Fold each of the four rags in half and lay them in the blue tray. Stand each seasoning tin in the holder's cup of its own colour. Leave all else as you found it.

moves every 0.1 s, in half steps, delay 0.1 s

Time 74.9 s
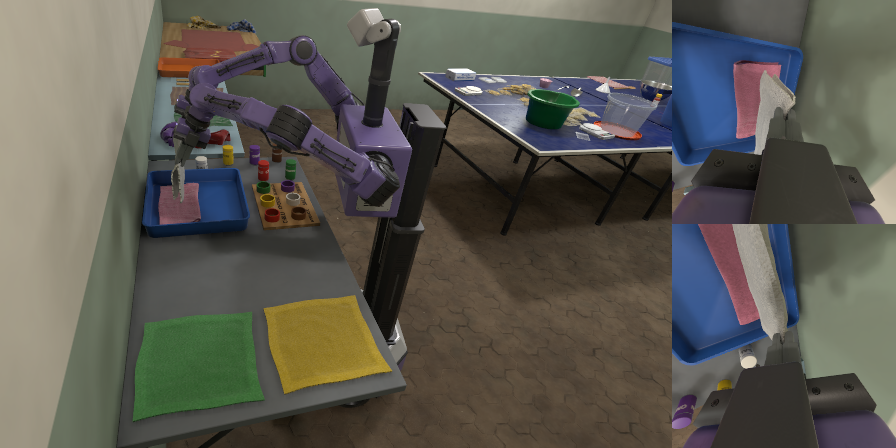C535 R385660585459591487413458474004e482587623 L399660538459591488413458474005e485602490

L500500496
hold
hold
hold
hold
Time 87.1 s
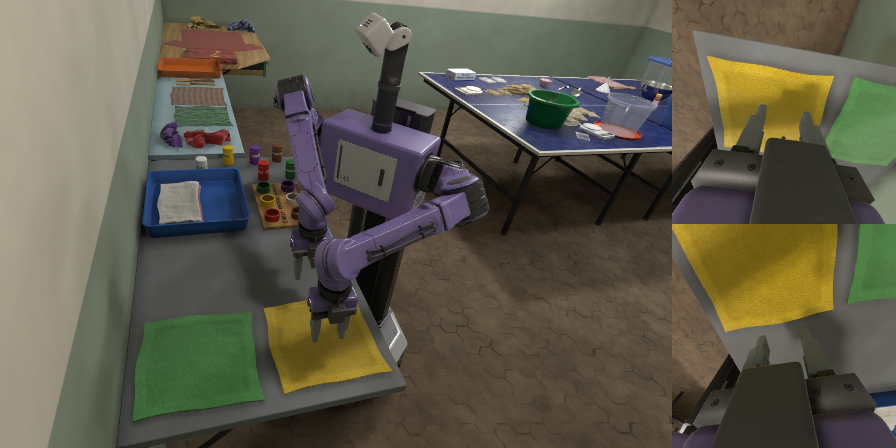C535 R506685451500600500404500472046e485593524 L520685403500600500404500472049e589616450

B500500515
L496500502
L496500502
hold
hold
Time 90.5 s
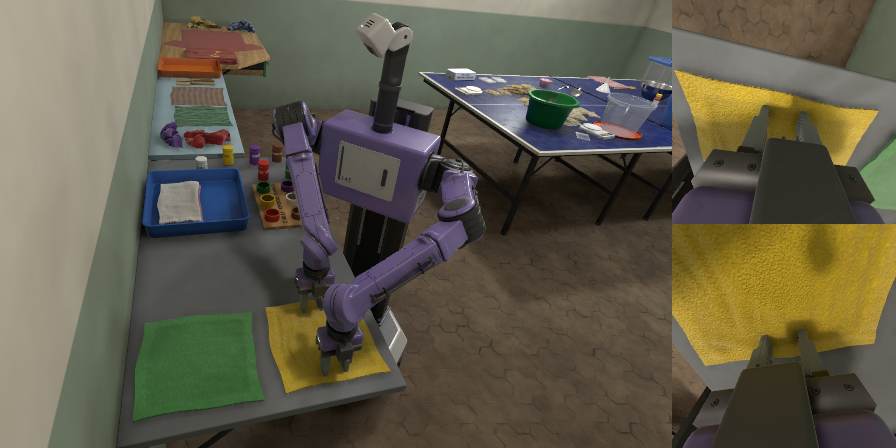C535 R509714451500600500405500468038e486606512 L525714404500600500405500468041e590631449

hold
R500504500500500500497 L500504500500500500497
hold
R500504500502500499494 L500504500502502499494
hold
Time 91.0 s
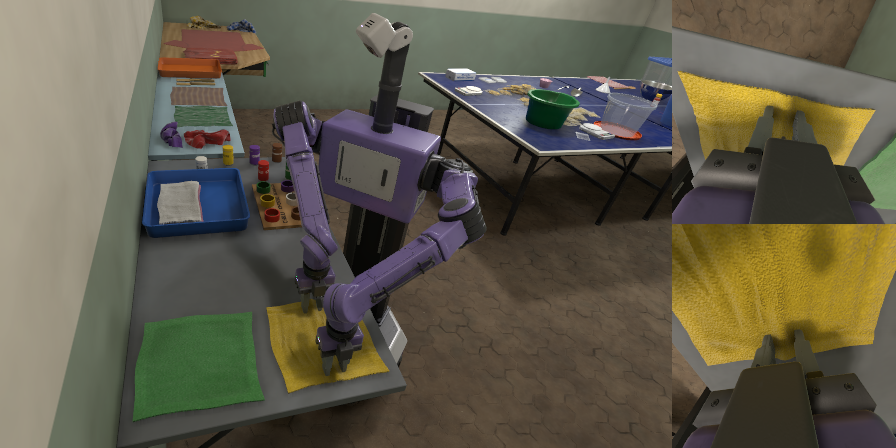C535 R509714451500600499405500468030e486606512 L525714404500600499405500468031e590631449

L500504500500500500497
R500502500500500500500 L500504500500500500500
hold
hold
hold
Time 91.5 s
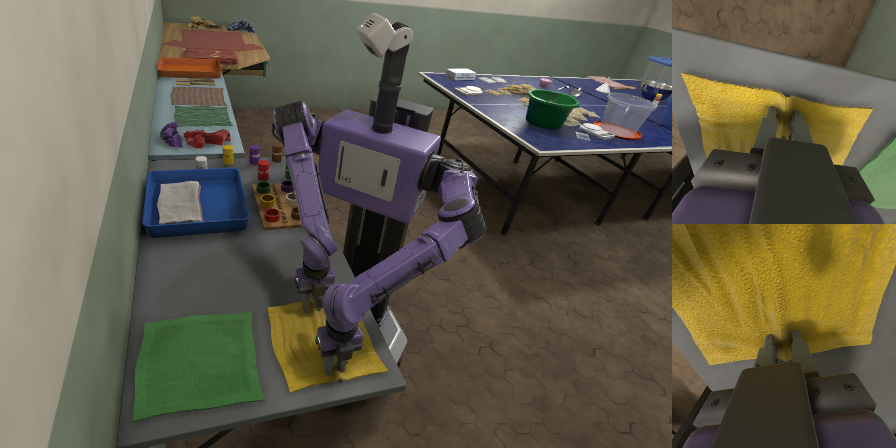C535 R509714451500600500405500468024e486606512 L525714404500600500405500469022e590631449

R500504500500500500492 L502504499500500500494
hold
hold
R501504502500500500497
hold
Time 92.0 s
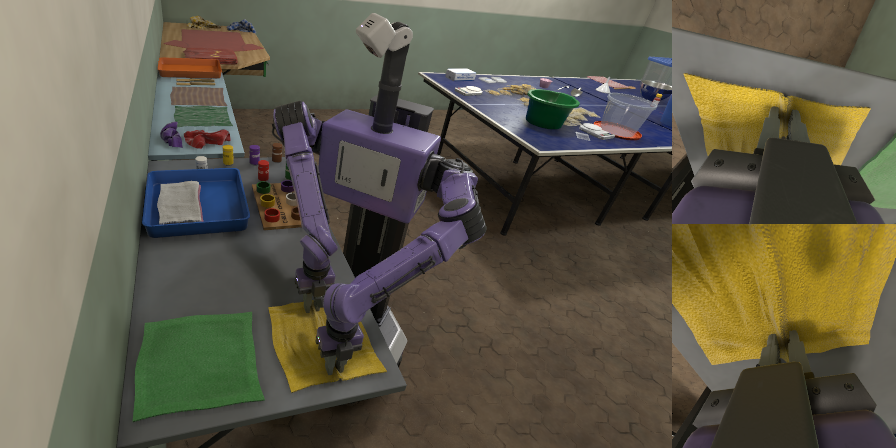C535 R509714451500600500405500468014e486606512 L525714404500600500405500469017e590631449

hold
hold
R500504500502500499495 L500504500500500500493
hold
R500504500502500499497 L500504500500500500497
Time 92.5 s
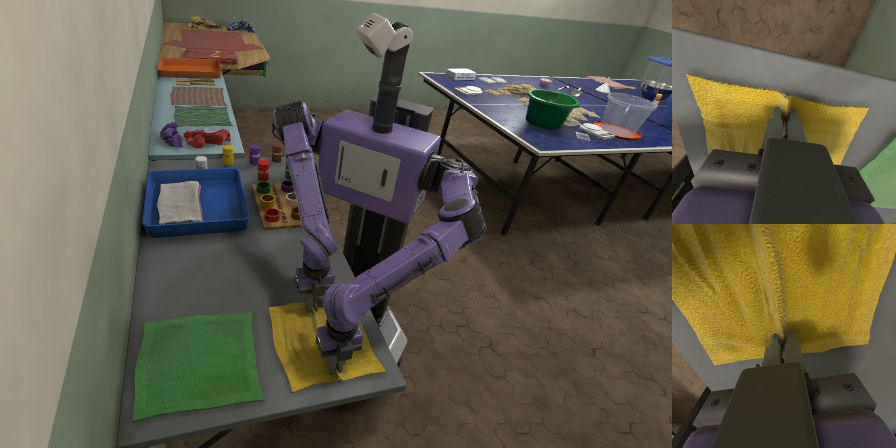C535 R509714451500600500405500468009e486606512 L525714404500600500405500468010e590631449

hold
R500502500500500500504 L502504499502500499503
R500502500500500500495 L502504499502500499495
hold
hold
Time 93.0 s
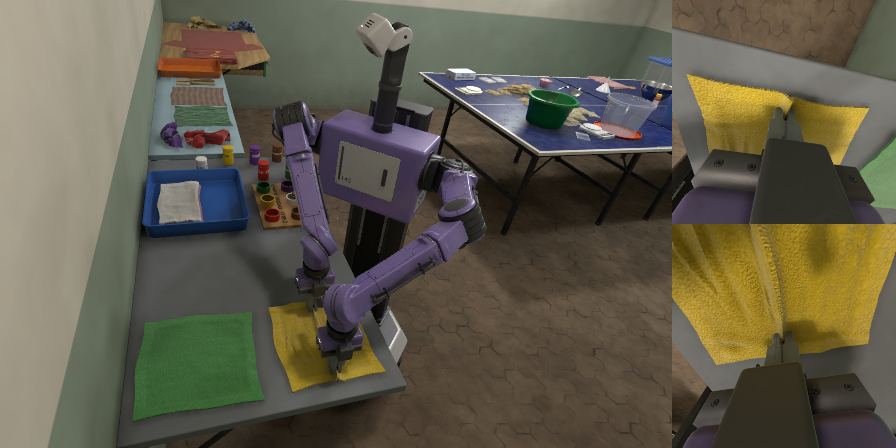C535 R509714451500600500405500468004e486606512 L525714404500600500405500468005e590631449

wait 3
R500488500 L499488498
R500472500 L499472498
R500448500 L500446500
R501428502 L500426500
R499414503 L501414502
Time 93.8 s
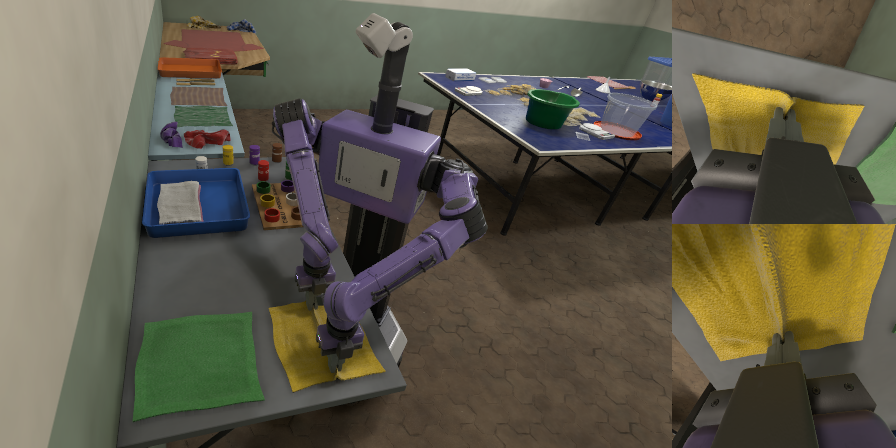C535 R509711451500600500405500468004e486604513 L525711404500600500405500468005e591629449

R496408502 L498410501
R492410501501496502500 L498410501499496503500
R487410499500494504500 L494410502499494503500
R480412499500492504500 L493412503498492505500
R475414497499490507500 L491412504498490505500
